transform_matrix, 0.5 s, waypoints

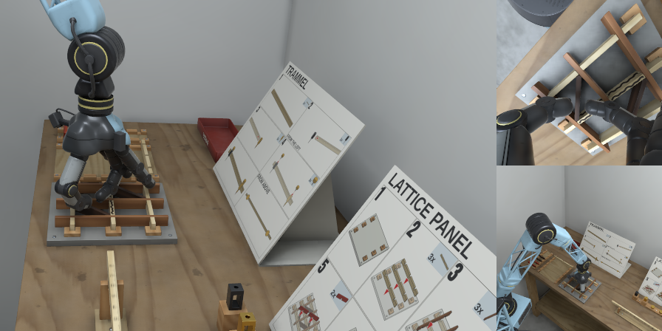R 466 -346 30, 0 0 -100, 88 47 0, 16, tips 0 -21 158, 30 125 157, 0 18 160, -30 122 159. Camera 115 -1386 569, 51 78 -38, 86 -50 11
matrix: -0.470 0.883 0.002 0.466 0.883 0.470 0.001 -0.346 0.000 0.003 -1.000 0.030; gripper: 0.016; thumb: 0.000 -0.021 0.158; index: 0.030 0.125 0.157; middle: 0.000 0.018 0.160; ring: -0.030 0.122 0.159

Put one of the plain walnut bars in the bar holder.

matrix: -0.469 0.883 -0.001 0.466 0.883 0.469 -0.005 -0.346 -0.004 -0.003 -1.000 0.020; gripper: 0.017; ring: -0.030 0.125 0.157
